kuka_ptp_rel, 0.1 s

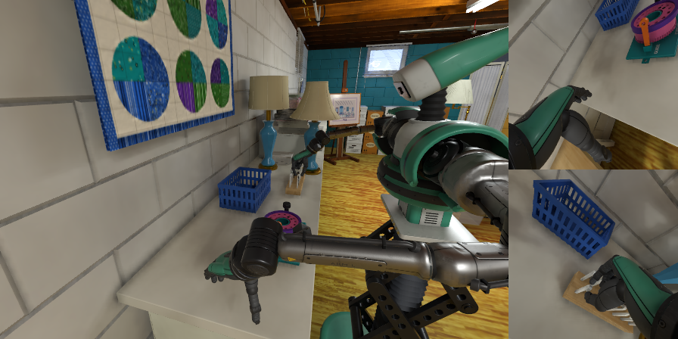R joints 116 97 -125 126 59 -52 39, 412 -358 116, 0 0 -100, 100 0 0, 7, tips 15 30 124, 15 62 126, 6 43 74, -10 40 66, -21 39 59. L joints 30 90 -36 92 116 -54 -48, 445 456 136, 0 1 -100, -77 63 1, 96, tips 15 17 120, 21 -111 122, 4 -112 123, -12 -112 118, -28 -109 99. Torso joints 355. Base. Camera 303 800 548, 28 -90 -34, -96 -29 -1

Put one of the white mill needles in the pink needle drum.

R: PTP_REL {A1 -0.21, A2 -0.04, A3 -0.11, A4 -0.08, A5 -0.24, A6 0.28, A7 0.13}
R: GRIP(7.7)
L: PTP_REL {A1 -0.02, A2 0.08, A3 -0.02, A4 0.05, A5 0.07, A6 0.05, A7 -0.02}
